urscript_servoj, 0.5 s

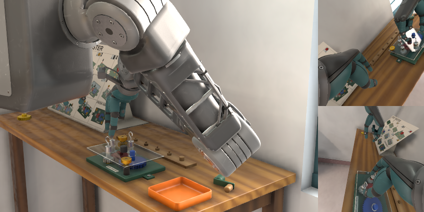R joints 34 19 -59 113 38 -73 25, 394 93 908, -16 13 -98, 66 75 -1, 32, tips 15 14 125, 15 79 126, 6 44 75, -10 40 66. L joints 84 81 -102 118 83 -39 -3, 472 299 943, -1 0 -100, -76 65 0, 16, tips 15 -25 125, 15 -69 126, 6 -43 74, -10 -40 66. Torso joints 371. Base. Camera -546 -700 1278, 80 54 -24, 56 -83 -1
servoj([0.5931, 0.3315, -1.0302, 1.9732, 0.6665, -1.2725, 0.4351]) # right
rq_move(170) # right
set_thumb([0.015, 0.014, 0.125]) # right
set_index([0.015, 0.079, 0.126]) # right
set_middle([0.006, 0.044, 0.075]) # right
set_ring([-0.010, 0.040, 0.066]) # right
servoj([1.4748, 1.4176, -1.7739, 2.0648, 1.4525, -0.6751, -0.0566]) # left
rq_move(213) # left
set_thumb([0.015, -0.025, 0.125]) # left
set_index([0.015, -0.069, 0.126]) # left
set_middle([0.006, -0.043, 0.074]) # left
set_ring([-0.010, -0.040, 0.066]) # left
set_torso([0.371])
set_base([0.000, 0.000, 0.0000])

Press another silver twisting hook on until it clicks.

servoj([0.4969, 0.3431, -1.0782, 2.0272, 0.4918, -1.2580, 0.5688]) # right
rq_move(169) # right
set_ring([-0.010, 0.040, 0.065]) # right
servoj([1.4741, 1.4175, -1.7743, 2.0652, 1.4509, -0.6741, -0.0554]) # left
set_index([0.015, -0.069, 0.125]) # left
set_middle([0.006, -0.044, 0.074]) # left
set_base([0.000, 0.000, 0.0003])
